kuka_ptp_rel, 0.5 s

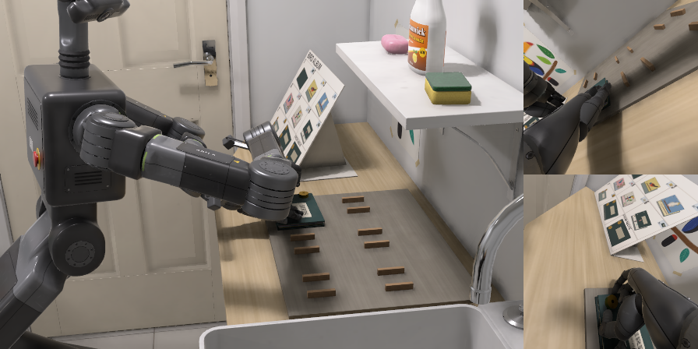R joints 79 42 -85 113 52 -59 41, 480 -77 805, 0 -1 -100, 80 60 -1, 20, tips 16 22 107, 17 71 108, 7 44 68, -10 41 59, -22 41 53. L joints 65 -7 -94 100 9 -97 89, 383 -179 769, 22 -5 -98, -95 20 -22, 29, tips 56 -104 74, 27 -143 97, 4 -153 102, -18 -145 97, -40 -123 85. Torso joints 216. Base. Camera -218 -1504 1560, 38 83 -40, 90 -43 -3

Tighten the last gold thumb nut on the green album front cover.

R: PTP_REL {A1 1.66, A2 -2.93, A3 1.34, A4 -16.22, A5 41.89, A6 0.79, A7 -68.91}
R: GRIP(18.1)
R: SET_thumb({thumb_x 0.2, thumb_y 1.2, thumb_z -0.4})
R: SET_index({index_x 0.2, index_y -1.1, index_z -0.3})
R: SET_middle({middle_x -1.0, middle_y -0.8, middle_z 4.4})
R: SET_ring({ring_x 0.1, ring_y -0.4, ring_z 3.0})
R: SET_little({little_x 0.8, little_y -2.0, little_z 4.1})
L: PTP_REL {A1 0.01, A2 0.02, A3 0.02, A4 0.05, A5 0.00, A6 -0.02, A7 0.00}
L: GRIP(14.5)
